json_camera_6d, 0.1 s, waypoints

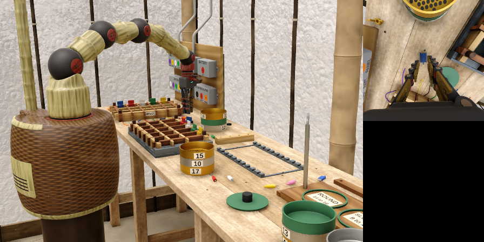R 38 -62 2373, 3 97 25, -65 21 -73, 24. Base. Camera 605, -3 -97 -25
{"arm": {"position": [0.038, -0.062, 2.373], "rotation": [0.763, 0.139, -0.631, -0.645, 0.211, -0.734], "gripper": 0.024}, "base": [0.000, 0.000, 0.000]}

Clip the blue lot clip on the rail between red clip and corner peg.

{"arm": {"position": [0.040, -0.032, 2.382], "rotation": [0.773, 0.129, -0.621, -0.634, 0.215, -0.743], "gripper": 0.000}, "base": [-0.001, -0.001, 0.000]}
